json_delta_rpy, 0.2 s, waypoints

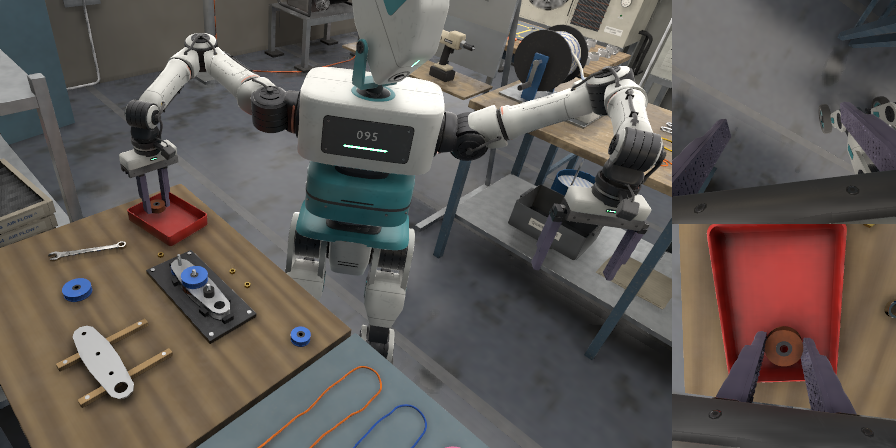R 140 -524 43, 0 0 -100, 77 -64 0, 41. L 398 429 242, 0 0 -100, 0 -100 0, 128. Base. Camera 1155 -7 845, -79 -3 -61, -11 99 9

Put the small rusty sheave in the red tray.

{"right": {"position": {"x": 0.0, "y": 0.0, "z": -24.0}, "rotation": {"roll": 0.0, "pitch": -0.3, "yaw": 0.0}, "grip": 0.42}, "left": {"position": {"x": 0.6, "y": 0.3, "z": 0.8}}, "base": {"forward": 0.4, "left": 0.0, "turn_left": 0.0}}
